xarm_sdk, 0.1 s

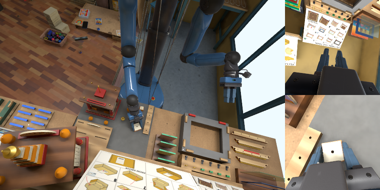R 615 22 813, 49 33 -81, 56 -83 0, 51. L 451 458 1185, 84 22 -50, -25 97 0, 21. Base. Camera 887 -8 1822, -47 1 -89, -22 97 13
right.set_servo_cartesian([615.0, 22.1, 813.1, -180.0, -36.1, 34.2])
right.set_gripper_position(459)
left.set_servo_cartesian([450.8, 458.2, 1184.8, -179.8, 60.0, -165.2])
left.set_gripper_position(188)
base.move(0.0, 0.0, 0.0)

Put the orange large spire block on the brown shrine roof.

right.set_servo_cartesian([615.2, 22.2, 818.8, -180.0, -36.2, 34.2])
right.set_gripper_position(371)
left.set_gripper_position(183)
